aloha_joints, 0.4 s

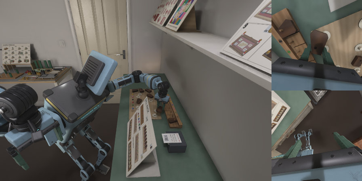R joints 33 135 31 91 139 -109 23, 376 -381 385, 0 0 -100, 0 -100 0, 110. L joints 141 59 -102 87 -81 94 -68, 553 410 93, -1 1 -100, -100 9 1, 37. Torso joints 309. Base. Camera 794 -489 793, -41 76 -51, 88 47 0
[2.468, 1.030, -1.785, 1.518, -1.415, 1.648, -1.184, 0.34, 0.570, 2.362, 0.533, 1.592, 2.434, -1.908, 0.409, 1.00, 0.309, 0.000, 0.000, 0.000]

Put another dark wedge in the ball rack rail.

[2.404, 0.903, -1.753, 1.261, -1.431, 1.641, -1.754, 0.01, 0.570, 2.362, 0.533, 1.590, 2.434, -1.909, 0.408, 1.00, 0.309, 0.000, 0.000, 0.000]
